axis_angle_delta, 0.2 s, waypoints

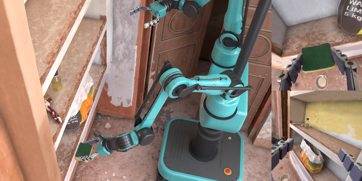R 534 -84 1159, 67 74 -7, 74 -67 -4, 116. L 648 508 776, 77 -1 -64, -1 -100 0, 75. Camera 290 1402 2373, 9 -64 -76, -98 -21 6

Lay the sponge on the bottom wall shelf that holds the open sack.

right position: 0.0 0.0 0.0; rotation: 0.71 -0.69 -0.12 0.1
left position: 0.3 0.0 -0.1; gripper: 7.4
